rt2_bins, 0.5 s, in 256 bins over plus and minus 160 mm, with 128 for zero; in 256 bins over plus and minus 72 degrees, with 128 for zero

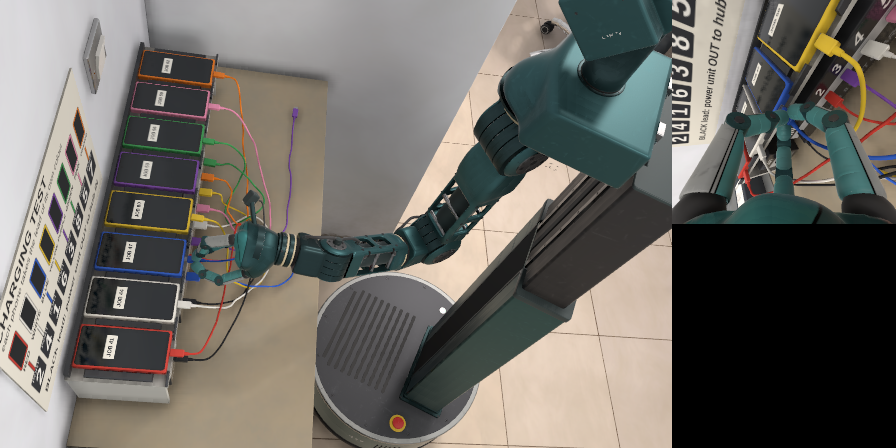R 481 308 140, 80 35 -49, -47 -14 -87, 3, tips 0 -2 147, 12 7 151, -12 7 152. Base. Camera 205 733 1228, 7 -49 -87, -89 -41 17

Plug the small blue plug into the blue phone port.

0 129 129 128 128 128 128 255 128 128 128 128 128 128 128 128 128 128 128 128
